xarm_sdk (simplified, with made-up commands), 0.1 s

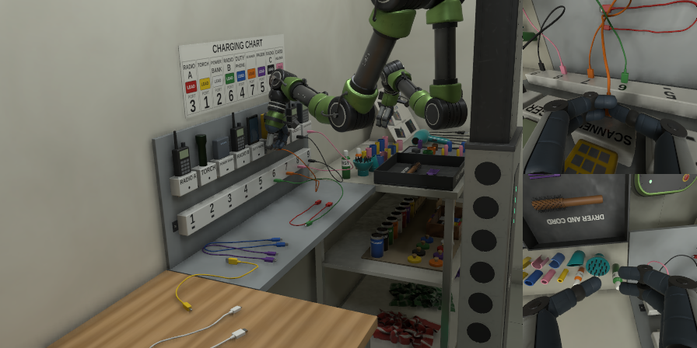R 336 -489 219, 23 1 -97, 0 100 1, 21, tips 0 -19 129, 12 19 131, -12 19 131. L 575 -51 218, 14 -33 -93, 10 94 -32, 0, tips 0 7 126, 12 0 126, -12 -13 133. Base. Camera -281 1555 646, 48 -83 -27, -87 -49 -6
right.set_servo_cartesian([336.1, -489.1, 218.9, 179.7, 13.2, 180.0])
right.set_gripper_position(139)
right.move_thumb(0.0, -19.3, 129.1)
right.move_index(11.5, 18.6, 130.6)
right.move_middle(-11.5, 18.5, 130.9)
left.set_servo_cartesian([575.4, -50.6, 217.5, -161.3, 9.5, 177.0])
left.set_gripper_position(0)
left.move_thumb(0.0, 7.2, 126.4)
left.move_index(11.5, -0.5, 126.4)
left.move_middle(-11.5, -12.8, 133.0)
base.move(0.0, 0.0, 0.0)

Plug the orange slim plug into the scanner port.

right.set_servo_cartesian([337.3, -489.4, 218.3, 179.7, 13.1, 180.0])
right.set_gripper_position(141)
right.move_thumb(0.0, -19.0, 129.3)
right.move_index(11.5, 18.8, 130.5)
right.move_middle(-11.5, 18.5, 130.8)
left.set_servo_cartesian([584.0, -51.9, 217.4, -161.4, 9.7, 177.1])
left.move_thumb(0.0, -6.8, 115.5)
left.move_index(11.5, 5.5, 122.4)
left.move_middle(-11.5, 7.2, 120.0)
